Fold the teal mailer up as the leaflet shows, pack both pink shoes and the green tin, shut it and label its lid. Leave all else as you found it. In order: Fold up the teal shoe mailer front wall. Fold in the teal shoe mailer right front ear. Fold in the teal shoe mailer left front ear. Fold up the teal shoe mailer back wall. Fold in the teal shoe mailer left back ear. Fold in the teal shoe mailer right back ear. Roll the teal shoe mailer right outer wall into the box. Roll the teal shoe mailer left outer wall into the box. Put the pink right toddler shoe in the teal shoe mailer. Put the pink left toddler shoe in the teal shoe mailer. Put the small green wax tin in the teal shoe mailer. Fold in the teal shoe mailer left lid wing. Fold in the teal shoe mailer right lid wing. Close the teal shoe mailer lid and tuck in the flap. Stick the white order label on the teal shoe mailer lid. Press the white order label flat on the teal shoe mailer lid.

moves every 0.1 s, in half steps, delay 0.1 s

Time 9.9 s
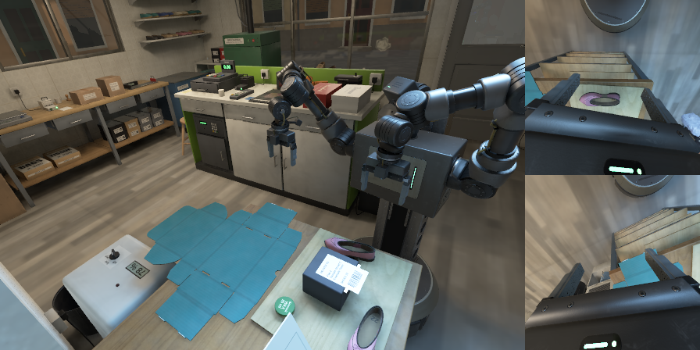C531 R510631492500600500569500427110e527562554 L584631423500600500569500428110e651548410

hold
R500498500 L500498500
R500492500e500492500 L500492500e500492500
R500484500e500484500 L500484500e500482500
R502474501e500474500 L500476500e501474498
R502468501e500468500 L502468501e501468498
R500462500e500462500 L502462501e501462498
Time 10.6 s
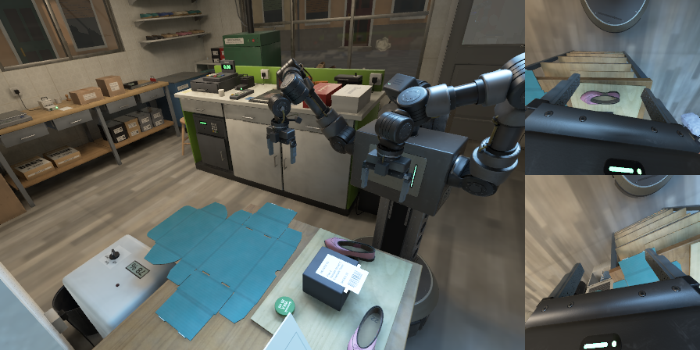C531 R510627492500600500569500427110e527556554 L584627423500600500569500428110e651543410

R500456500e501458498 L500456500e501458502
R500448500e505454497 L500448500e503456505
R500450500e504456499 L500450500e503458503
R500458500e500460500 L500458500e500460500
R500460500e498460499 L501460498e500460500
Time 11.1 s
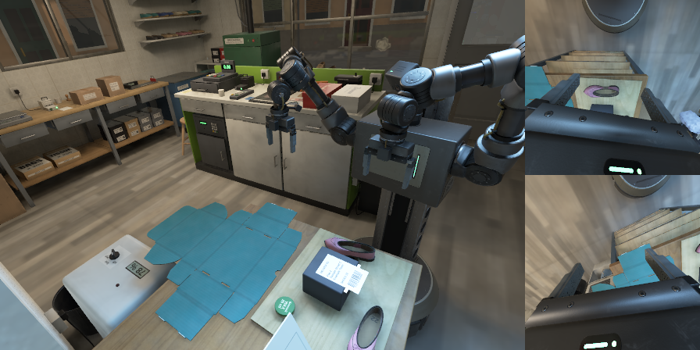C531 R510614492500600500569500428110e527545554 L584615423500600500569500427110e651532411

R500460500e500460500 L500460500e500460500
R500458500e500458500 L500458500e500458500
R502458501e500458500 L502458501e500458500
R500460500e500458500 L500460500e500458500
R500458500e500458500 L500460500e500460500
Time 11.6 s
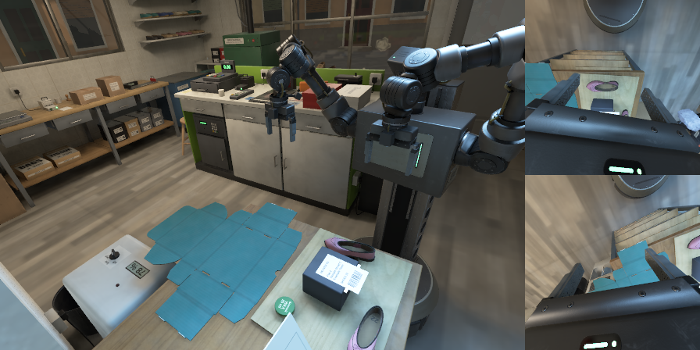C531 R510604492500600500569500427110e527536554 L584604423500600500569500428110e652523411

R500458500e500458500 L500460500e500458500
R500460500e498460499 L500460500e501458498
R500458500e500458500 L500458500e500458500
R500458500e500458500 L500458500e500458500
R500458500e500458500 L500456500e500458500
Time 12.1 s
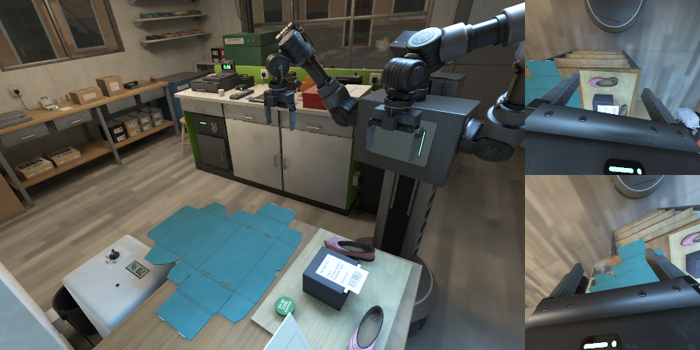C531 R510592492500600500569500427110e528522554 L584592423500600500569500428110e651509411

R500460500e500460500 L500458500e501458498
R500458500e500458500 L500458500e500458500
R502458501e500458500 L502460501e500458500
R502458499e500458500 L502458501e500458500
R500456500e500458500 L500456500e500458500
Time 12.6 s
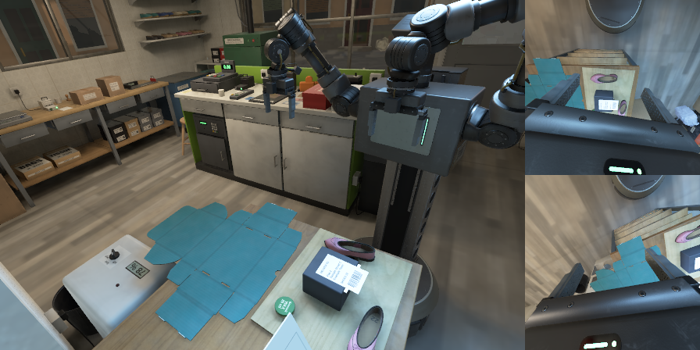C531 R510581492500600500569500427110e528511554 L584581423500600500569500428110e651498411

R500458500e500458500 L500458500e500458500
R500458500e500458500 L500460500e500458500
R500460500e500458500 L500460500e500458500
R500458500e500458500 L500458500e500458500
R500458500e500458500 L500458500e500458500
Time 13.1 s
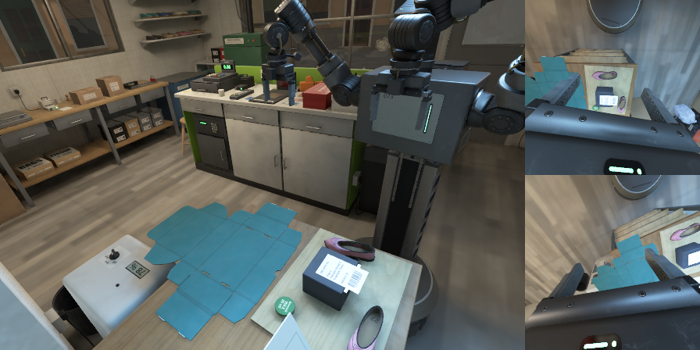C531 R510570492500600500569500427110e528502554 L584571423500600500569500428110e651489411

R500458500e500460500 L500458500e500458500
R500460500e500460500 L501458498e501460498
R500460500e500460500 L500460500e501460498
R502462501e498460499 L502462501e501460498
R502464501e496462501 L502466501e499460498
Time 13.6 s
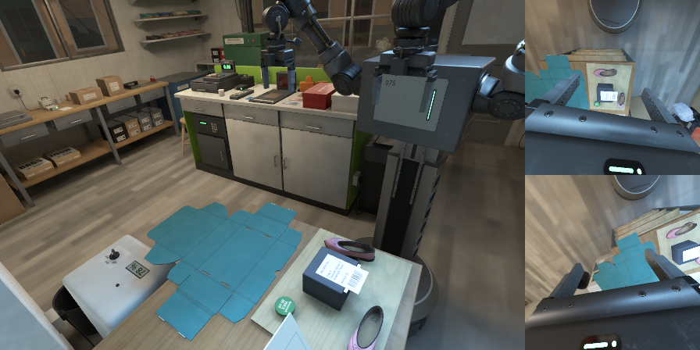C531 R510559492500600500569500427110e527490554 L584559423500600500569500428110e651478410

R500472500e493466502 L500472500e495464495
R500482500e496476501 L500482500e497476497
R500490500e498488499 L500490500e500488500
hold
R501498498
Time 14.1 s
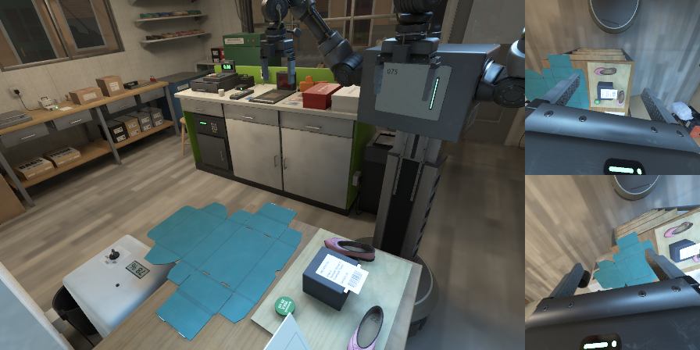C531 R510553492500600500569500427110e526483554 L584553423500600500569500428110e651470410

hold
hold
hold
R494518490501486502460 L498506491506486502460
R489540478503470505460 L497514482512472503460
R484566462506452508460 L496524470517456505460
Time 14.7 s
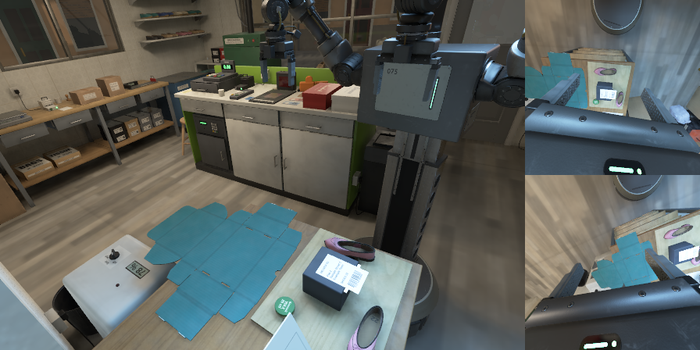C531 R509557491498600501576502435098e524484551 L584554422499600504576504435098e651472405

R481584451506440510460e455530446 L494530461523444506460
R485594448506436510460e449538444 L495534457526438505460
R494594448502434509460e455540446 L499536458525436501460
R503594451500432506460e452552449 L502536463523438498460
R511596453498432506460e452556449 L504536464524436496460
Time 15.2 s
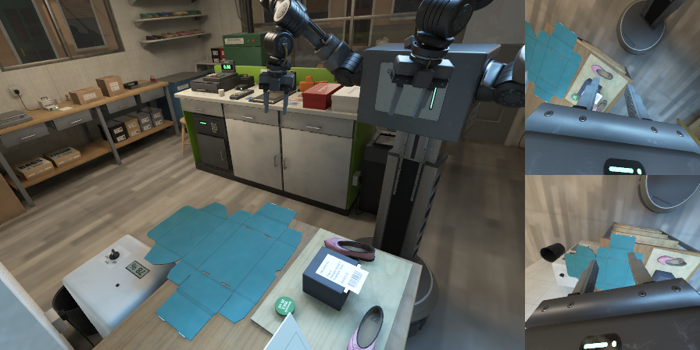C531 R506582477489599501599511490039e512494536 L583564411489597522598514488032e656484383

R518596451495432505461e453562453 L505540460524436494468
R527596447493432504500e454568456 L509544455524436494500
R537594448491434502500 L511546453523438492500
R547594451489434503500 L514546456524438490500
R557590454485434502500 L518548459524438488500
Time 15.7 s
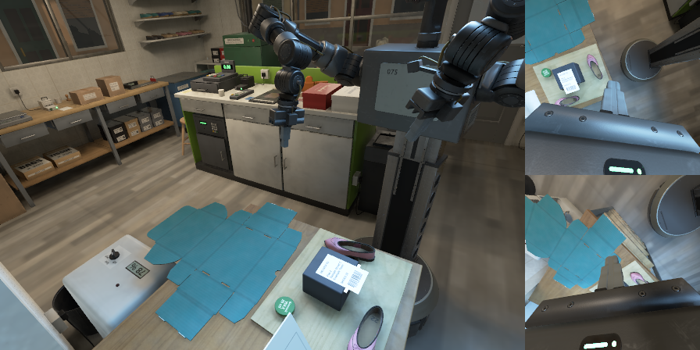C531 R514608463489599488586515549000e501512523 L585576399478591534588503547000e665499366

R564584458483436501500 L522550458524438488500e542552460
R555566466483448501500 L524552459523438486500
R544546475485464500500 L528554460523438484500
R524524488492482500500 L532554459521438483500e548570464
L536556460521438483500
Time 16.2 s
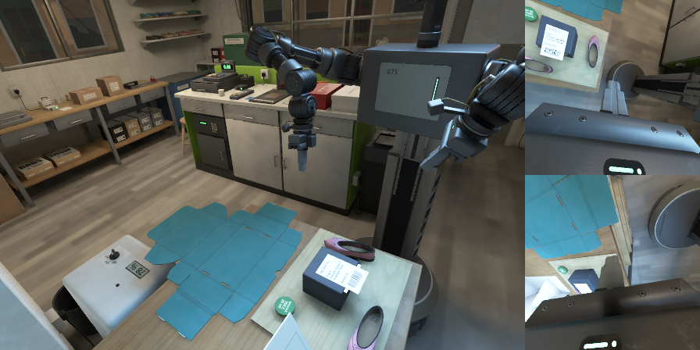C531 R526623456496596473560524576000e497524516 L591589389470587538551481584000e674511358

L540558461522438481500
R500498500500500500500 L544558462520440481500
L547556465520440481500e558560487
L551558467521438479500e557562491
L557560466521438479500e556550499
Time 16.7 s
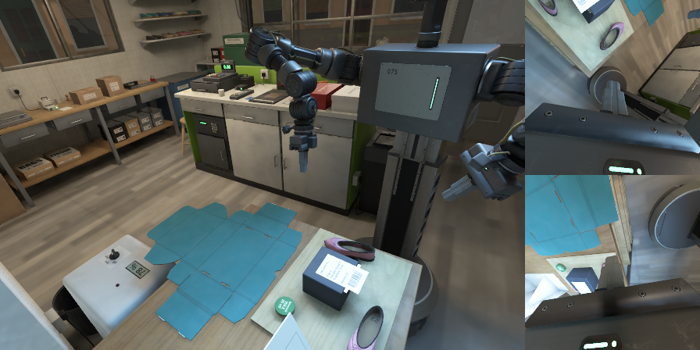C531 R527624455496596473559524577000e496526516 L603604379463586536493458591000e689528352

L561560469519440478500e555546503
L566558473519440478500e560554507
L565554475517442478500e560552509
L556544478514452481500
L539532486508466486500
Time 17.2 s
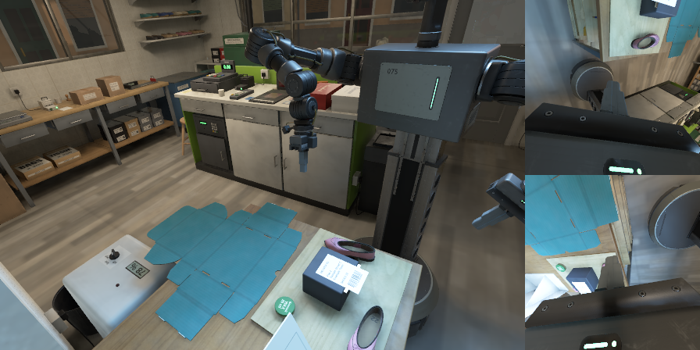C531 R527624455496596473559524577000e496526516 L620620371462587531439452563000e705542353

R499500502 L521518493504482493500
L504504499501494498500
hold
L500498500
hold
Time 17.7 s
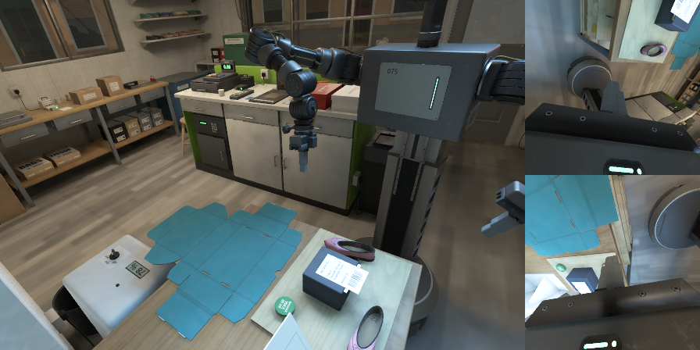C531 R527624456496596473559524577000e496526516 L623623369463588528430453554000e710546354

L500500500 B500500495
B500500486
B500500476
B500500467
L497498503 B500500458
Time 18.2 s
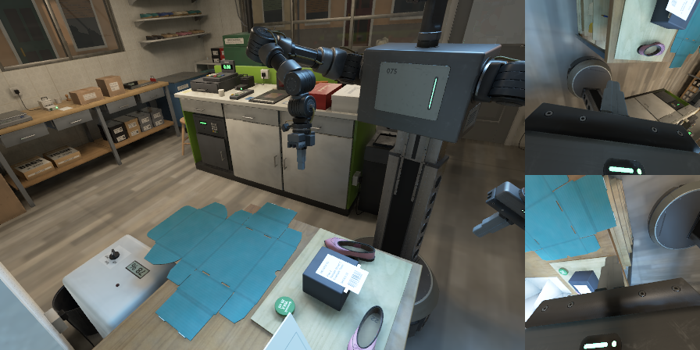C531 R525624461495596473563524574000e497525521 L617623370464588530433453557000e704546352

R499500504 B500500449
L498500502 B500500443
B500500437
B500500431
B500500425
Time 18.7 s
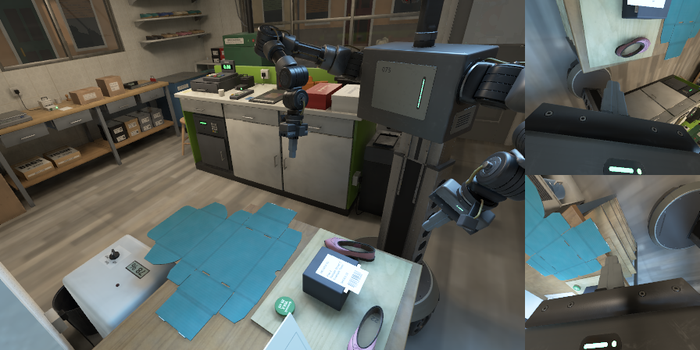C531 R519624490489596475579524557000e507526557 L586623380472588538448453572000e664546341

L498498502 B500500423
R500500502 B500500422
B500500421
L502500500 B500500420
B500500422
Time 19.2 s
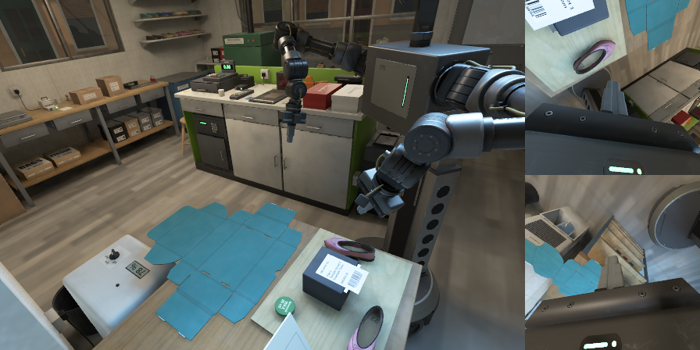C531 R521624527482596479592524531000e529526594 L553623402485588545472453584000e616545341

B500500423
B500500429
B500500432
B500500440
B500500446
